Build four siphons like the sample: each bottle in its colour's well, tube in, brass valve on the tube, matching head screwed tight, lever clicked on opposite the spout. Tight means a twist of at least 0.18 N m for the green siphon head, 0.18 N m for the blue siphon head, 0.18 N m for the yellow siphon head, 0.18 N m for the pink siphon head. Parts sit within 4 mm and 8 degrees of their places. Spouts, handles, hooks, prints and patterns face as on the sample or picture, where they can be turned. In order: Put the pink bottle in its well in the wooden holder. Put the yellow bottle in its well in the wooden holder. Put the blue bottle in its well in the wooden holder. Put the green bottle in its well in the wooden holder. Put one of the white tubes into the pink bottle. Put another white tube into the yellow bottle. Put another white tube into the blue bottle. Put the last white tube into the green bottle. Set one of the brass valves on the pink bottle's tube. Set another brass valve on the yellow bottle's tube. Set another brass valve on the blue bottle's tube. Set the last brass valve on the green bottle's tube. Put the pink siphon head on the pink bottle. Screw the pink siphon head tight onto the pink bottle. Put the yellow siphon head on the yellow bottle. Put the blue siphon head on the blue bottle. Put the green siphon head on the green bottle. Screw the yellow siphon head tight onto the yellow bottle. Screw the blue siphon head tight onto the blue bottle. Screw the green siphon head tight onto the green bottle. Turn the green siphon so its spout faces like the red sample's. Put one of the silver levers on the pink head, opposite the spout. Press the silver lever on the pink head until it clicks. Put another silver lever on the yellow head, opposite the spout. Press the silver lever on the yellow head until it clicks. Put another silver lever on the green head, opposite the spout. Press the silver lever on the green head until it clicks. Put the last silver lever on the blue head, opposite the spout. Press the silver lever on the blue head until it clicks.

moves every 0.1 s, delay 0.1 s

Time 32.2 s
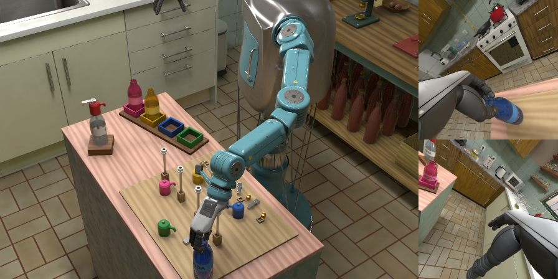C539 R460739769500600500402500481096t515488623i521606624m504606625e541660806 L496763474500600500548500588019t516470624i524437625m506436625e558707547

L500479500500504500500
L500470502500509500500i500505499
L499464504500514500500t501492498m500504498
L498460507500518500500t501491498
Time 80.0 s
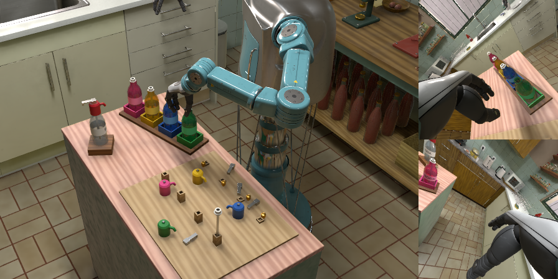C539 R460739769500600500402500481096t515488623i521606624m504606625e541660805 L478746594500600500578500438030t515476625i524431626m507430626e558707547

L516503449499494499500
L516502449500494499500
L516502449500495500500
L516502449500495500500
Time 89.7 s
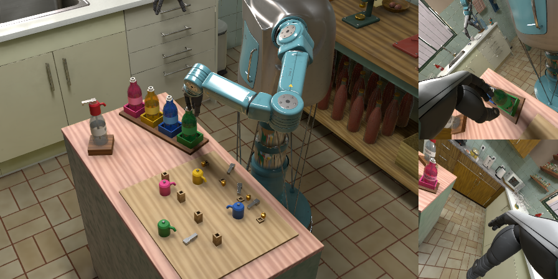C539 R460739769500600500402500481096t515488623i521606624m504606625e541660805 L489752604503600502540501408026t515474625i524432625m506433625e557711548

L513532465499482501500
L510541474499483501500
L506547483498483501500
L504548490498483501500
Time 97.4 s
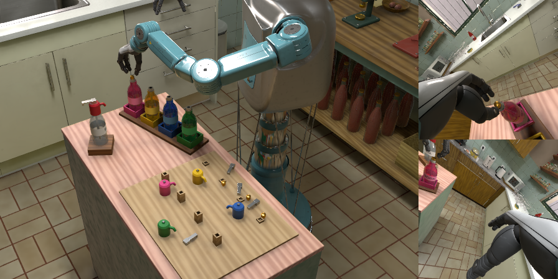C539 R460739769500600500402500481096t515488623i521606624m504606625e541660805 L429750665500600500584500445024t516472624i524434625m506433625e499717602

L524491469500494500500
L530503462500494500500
L533511459500494499500
L534515459500494499500
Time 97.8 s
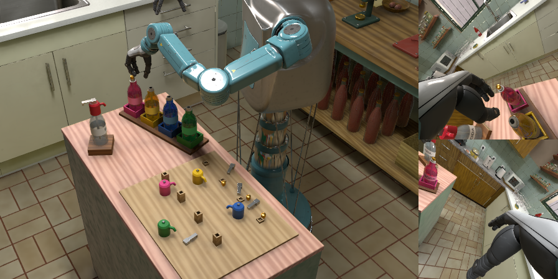C539 R460739769500600500402500481096t515488623i521606624m504606625e541660805 L440746651499600500588501453026t516474624i524433625m506433625e505717587

L534516460500493499500
L533516460500493500500
L532515459500494500500
L533515459500494499500
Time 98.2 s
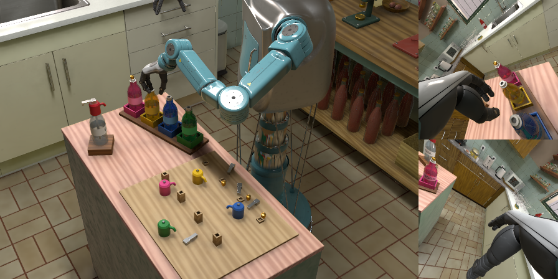C539 R460739769500600500402500481096t515488623i521606624m504606625e541660805 L455753634499600500593501462026t516474624i524433625m506433625e519722571

L533515460500493499500e544496469
L533516460500493499500
L533516460500494499500
L532515460500494500500
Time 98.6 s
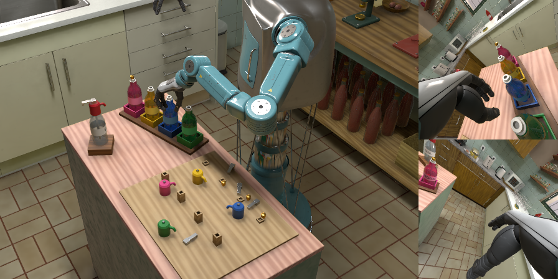C539 R460739769500600500402500481096t515488623i521606624m504606625e541660805 L469759616500600500596500471026t516474624i524433625m506433625e539721557

L532515460500493500500
L533515460500493499500
L533515460500494499500
L532515460500494500500
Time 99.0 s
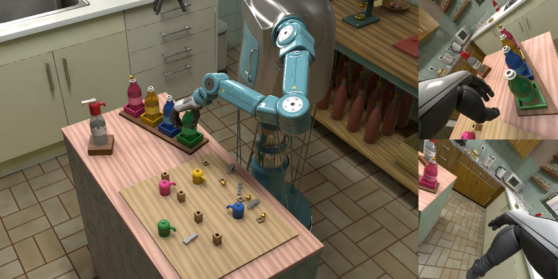C539 R460739769500600500402500481096t515488623i521606624m504606625e541660805 L483766599500600500598500481026t516474624i524433625m506433625e561714548

L533515460500493500500
L533515459499493500500
L533516459499494500500
L532516460500494500500
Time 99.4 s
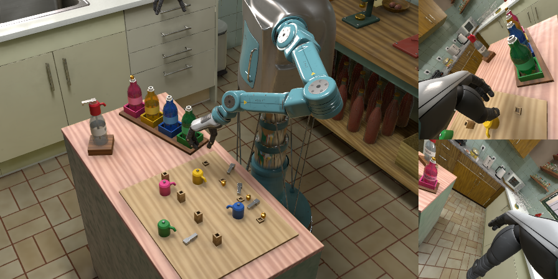C539 R460739769500600500402500481096t515488623i521606624m504606625e541660805 L497772581499600500600501490026t516474624i524433625m506433625e579698546

L532517461500493500500
L530519463500493499500e517483505
Re501503501 L523521472500495499500e511497503
L514520482500496500500
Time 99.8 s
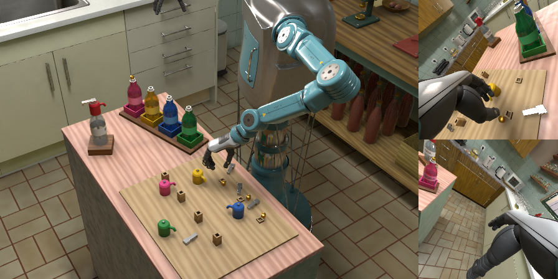C539 R460739769500600500402500481096t515488623i521606624m504606625e541660805 L510780565500600500600500500026t516474624i524433625m506433625e588686548

L506513492
L501505498
hold
hold
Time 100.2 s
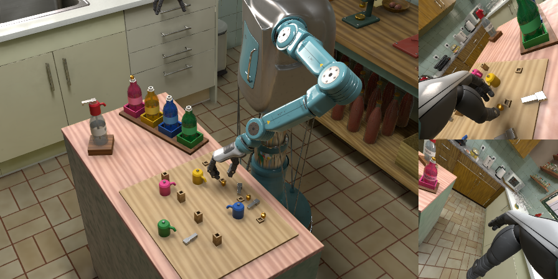C539 R460739769500600500402500481096t515488623i521606624m504606625e542660805 L512785562499600500600501503026t516474624i524433625m506433625e589688548

hold
hold
hold
L500500501
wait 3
L500507499
L501515499
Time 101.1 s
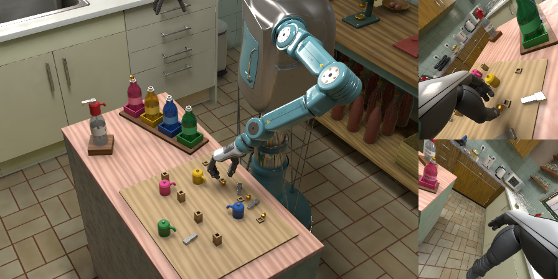C539 R460739769500600500402500481096t515488623i521606624m504606625e542660806 L512784562500600500600500503026t516474624i524433625m506433625e589688548

L501519500500500499500
L500517500t500496500i500502500m500503500
L500511500t500494500i500504500m500505500
L500505500m500505500
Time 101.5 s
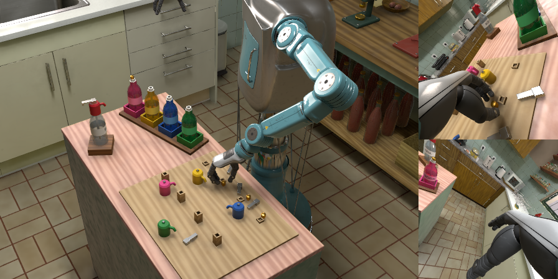C539 R460739769500600500402500481096t515488623i521606624m504606625e542660806 L513791562500600500600500503025t516473624i524433625m506433625e587693547

Lt499495500i500504500m500505500
Lt499496500i500504500m500505500
Lt500495500i500504500m500505500
Lt500496500i500504500
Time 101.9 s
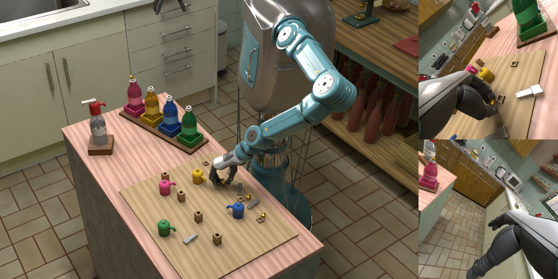C539 R460739769500600500402500481096t515488623i521606624m504606625e542660806 L513793562500600500600500503012t515467625i524438625m506440626e586694547

Lt500499499m500501499
Lt500496498i499500499m500503498
hold
Lt500495499i499500500
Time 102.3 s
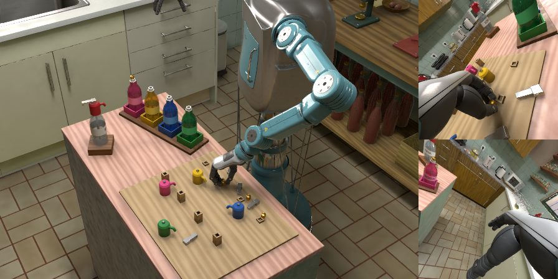C539 R460739769500600500402500481096t515488623i521606624m504606625e542660806 L513793562500600500600500503009t515466624i524441625m506442625e586694547

hold
L500499500t500496499
L500491500500502500500
L499480502500504500500
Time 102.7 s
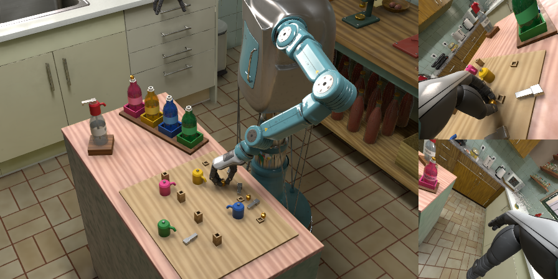C539 R460739769500600500402500481096t515488623i521606624m504606625e542660806 L513792562500600500600500503009t515465624i523440625m506442625e586694547

L493470510500508500500
L485464519500513500500
L477467529500516500500
L472473536500518500500
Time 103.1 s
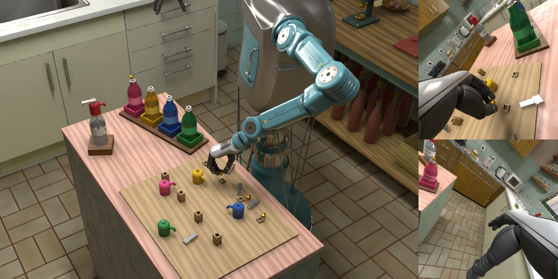C539 R460739769500600500402500481096t515488623i521606624m504606625e542660806 L510781566500600500600500491009t515465624i523440625m506442625e587687548

L470478540500518500500
L470481542500518500500
L469482542501518501500
L468481541501518501500
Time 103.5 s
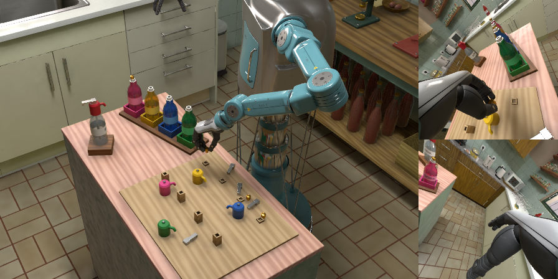C539 R460739769500600500402500481096t515488623i521606624m504606625e542660806 L497771583501600499594499465009t515465624i523440625m506442625e580695546

L468482541500518501500
L468482542500518500500e452545510
L468482542500518500500
L468482542500518500500
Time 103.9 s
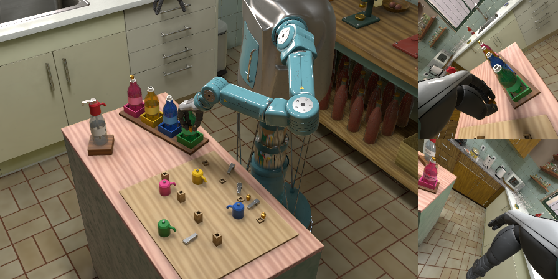C539 R460739769500600500402500481096t515488623i521606624m504606625e542660805 L484763601500600500581500441009t515465624i523440625m506442625e564716548

L469483542500518500500t499497499
L469482541500517501500
L469482542500517501500
L469482542500517500500
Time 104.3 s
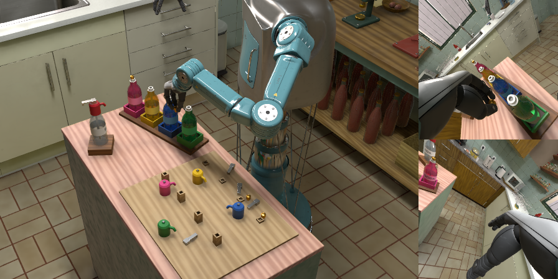C539 R460739769500600500402500481096t515488623i521606624m504606625e542660806 L470755619500600500563500422009t515465624i523441625m506442625e540725558

L469482542500518500500t499496499
L469483541500518501500i500502499
L469485541500517501500
L471488539500516500500
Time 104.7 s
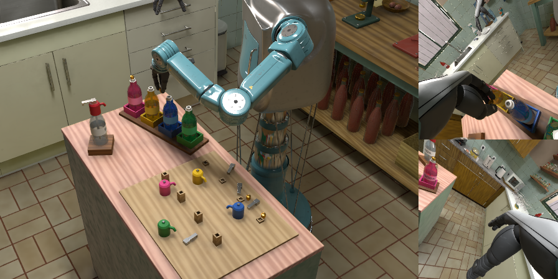C539 R460739769500600500402500481096t515488623i521606624m504606625e542660806 L457748637500600500540500408009t515465624i523441625m506442625e517724574

L478497530500513500500
L486506519500509501500
L493507508
L498502502501501501500t500496499i500500501
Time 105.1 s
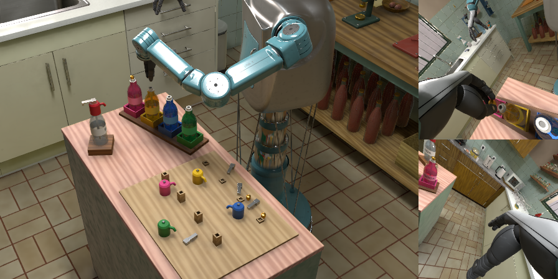C539 R460739769500600500402500481096t515488623i521606624m504606625e542660806 L448746649500600500522500402008t514465624i524441625m506442625e505720588

L500500500
L500500500500500500500
Li500501499
L500501500
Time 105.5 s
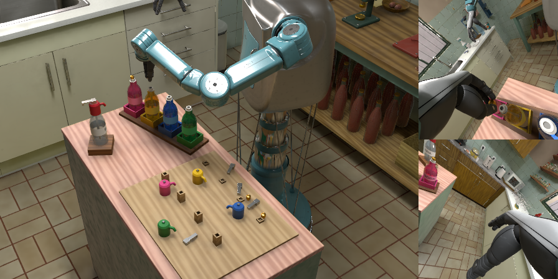C539 R460739769500600500402500481096t515488623i521606624m504606625e542660806 L447747651499600500520500402009t514465624i524441626m506442625e505720589

L500506499t500494499i500502499m500503499
L500512498
L500515498
L501514499m500504499
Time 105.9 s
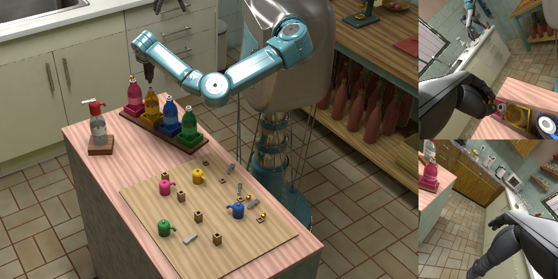C539 R460739769500600500402500481096t515488623i521606624m504606625e542660806 L447749650499600500520500402008t514464624i524441625m506441625e506722589

L500511500
L500508500
hold
L500501500
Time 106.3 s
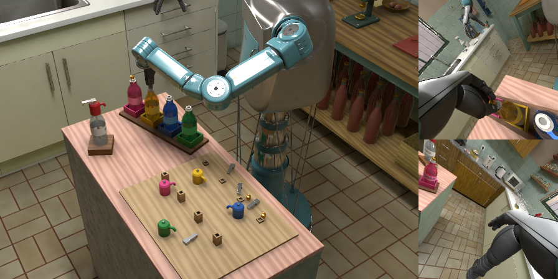C539 R460739769500600500402500481096t515488623i521606624m504606625e542660806 L447754650499600500520500402008t514464625i524441625m506441626e507724589

hold
hold
L500501500500501499500t500497499i500501500m500502499
L500502500500502499500t500499500i500501500m500501500
L500502500500500500500t500501500i500499500m500499500
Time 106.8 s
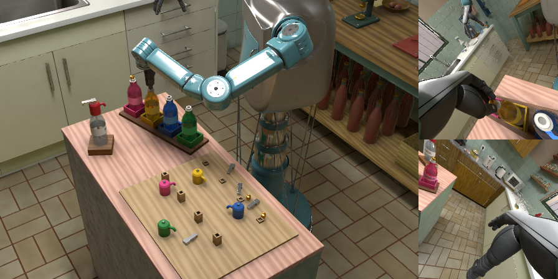C539 R460739769500600500402500481096t515488623i521606624m504606625e542660806 L447755650500600500519500402008t514465625i524441625m506441626e507724589

Lt500502500i500498500m500498500
L500500500500499500500t500502500i500497500m500497500
L500498500t500503500i500497500m500497500
L500490499t500508500i500492500m500493500
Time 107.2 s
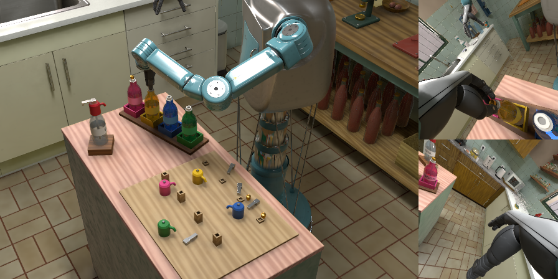C539 R460739769500600500402500481096t515488623i521606624m504606625e542660806 L447755650500600500520500402013t514467625i524439625m506439626e507724589

L501482497t501507500i500494500m500494499
L504484485500502500500
L509492471500505500500
L513502459500507500500
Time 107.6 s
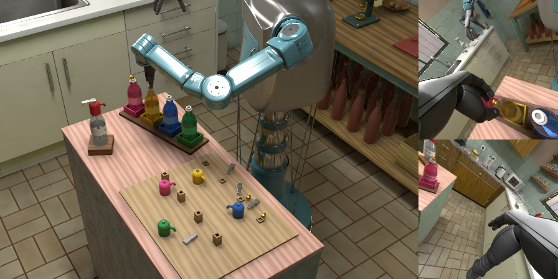C539 R460739769500600500402500481096t515488623i521606624m504606625e542660806 L448749646500600500517500402026t515474625i524433625m506432625e507722587

L517508452500507500500e521501470
L520512450500507500500
L521512450500508499500
L523513452500508499500
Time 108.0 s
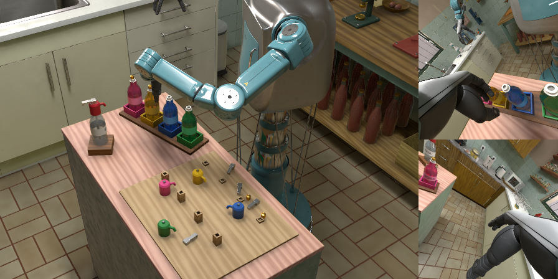C539 R460739769500600500402500481096t515488623i521606624m504606625e542660806 L455752628499600500509500400027t515474625i524432625m506432625e515723575

L524513452499508500500
L526513453499508500500
L528513454500507499500
L529513456500507499500
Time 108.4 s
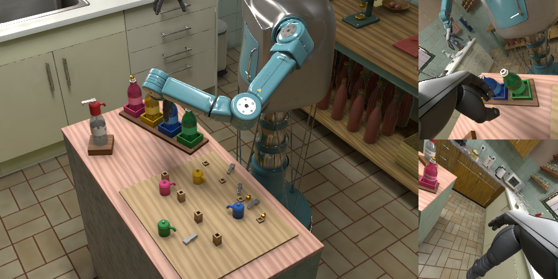C539 R460739769500600500402500481096t515488623i521606624m504606625e542660806 L466758605499600500495500400027t515474625i524432625m506432625e527724565

L530513457499508499500
L532512458499508500500
L534513458500507500500
L536513460500507499500e532490484
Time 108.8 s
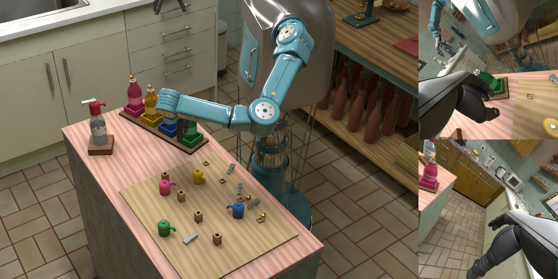C539 R460739769500600500402500481096t515488623i521606624m504606625e542660806 L480764586499600500484500401027t515474625i524432625m506432625e540724557

L537513462500508499500
L538512463499508500500
L540513464499508500500
L542512466500508499500
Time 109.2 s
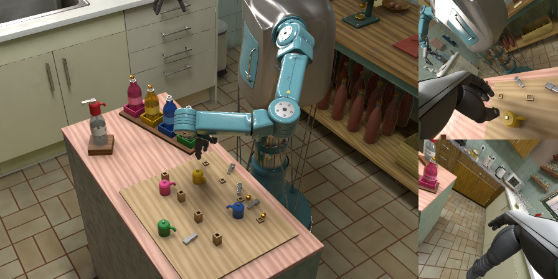C539 R460739769500600500402500481096t515488623i521606624m504606625e542660806 L496769570499600499473499404027t515474625i524432625m506432625e553719551

L542512468500507499500
L543513469499507500500
L545513470499508500500
L545514472500508499500
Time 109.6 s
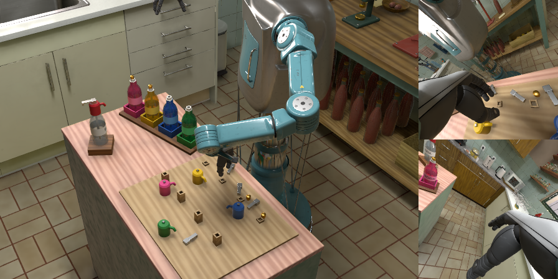C539 R460739769500600500402500481096t515488623i521606624m504606625e542660806 L514775556500600499462499407027t515474625i524432625m506432625e567713547

L543516475500507499500
L533519482500506500500
L522519489500505500500
L510513495
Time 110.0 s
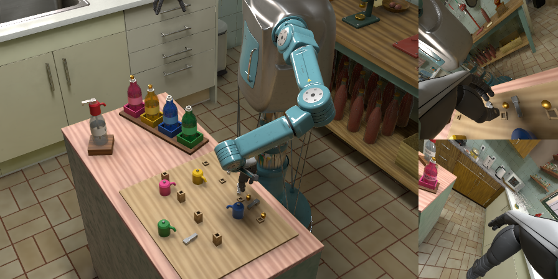C539 R460739769500600500402500481096t515488623i521606624m504606625e542660806 L530782546500600500453500412027t515474625i524432625m506432625e575705546

L503504498
hold
hold
L499508501
L499516501
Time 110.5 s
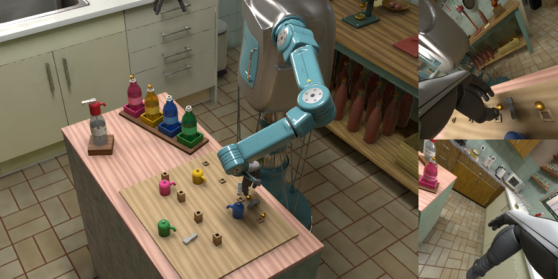C539 R460739769500600500402500481096t515488623i521606624m504606625e541660806 L532784545500600499452500412027t515474625i524432625m506432625e575705546

L499520501
L499518500t500495500i500502500m500503500
L500512500t500492500i500505500m500505500
L500505500m500505500
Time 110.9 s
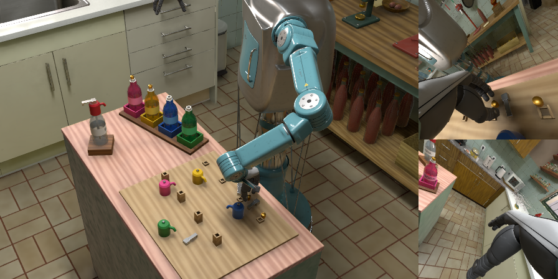C539 R460739769500600500402500481096t515488623i521606624m504606625e541660806 L532792546500600500452500412025t515473625i524433625m506433625e574710547

Lt500494500i500505500m500505500
Lt500495500i500505500m500505500
Li500505500m500505500
Lt500499499m500502500
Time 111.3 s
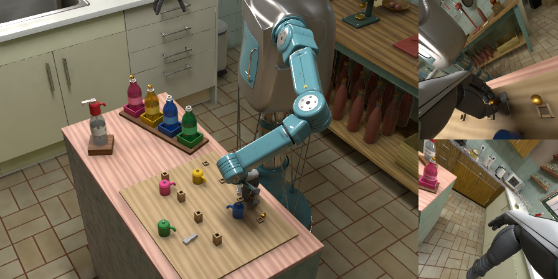C539 R460739769500600500402500481096t515488623i521606624m504606625e542660806 L532793546500600500452500412011t515465625i524439625m506439625e573711547

Lt501495498i499501499m500501499
Lt501494498i499501499
Lt501493498i499502499m500502499
Li499504499
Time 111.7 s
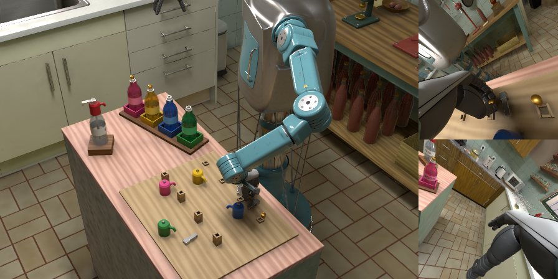C539 R460739769500600500402500481096t515488623i521606624m504606625e541660806 L532793546500600499452500412009t515464624i524439625m506441625e573711547

Lt500496499
L500499500
L500490500i499503499
L498480502
